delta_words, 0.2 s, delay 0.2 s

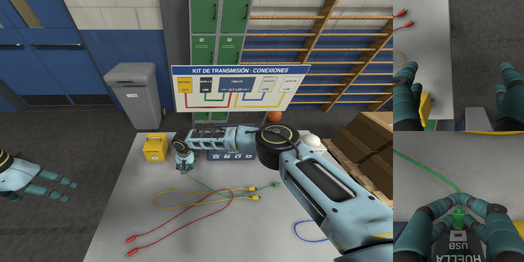R -53 592 344, 0 100 5, -100 0 -2, 0, tips 19 -2 131, 19 7 131, -19 14 130, -19 -13 130. L -429 386 146, 0 100 0, -100 0 -1, 112, tips 19 66 131, 19 -66 131, -19 -66 131, -19 66 131. Base. Camera 640, 0 70 71, 100 0 0

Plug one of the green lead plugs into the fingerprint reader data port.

R down 1 away 2 tipaway 0t500531477i500457462m500459469r500540469 L near 1 tipaway 0t500500500i500500500r500500500 B500500500
